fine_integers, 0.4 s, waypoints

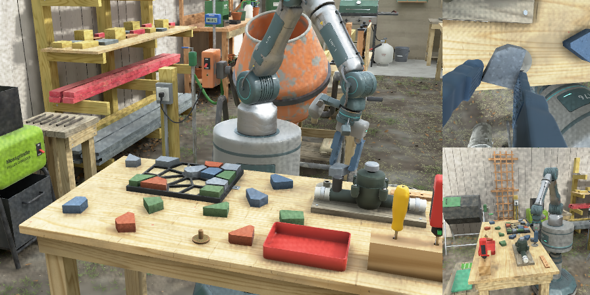R 401 252 87, -9 -19 -98, -46 -86 21, 46. Base. Camera 1851 46 625, -94 -9 -33, -10 100 -1
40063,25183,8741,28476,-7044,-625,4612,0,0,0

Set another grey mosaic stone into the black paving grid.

39621,17000,8837,24385,-16687,-1782,3700,-12,-17,0
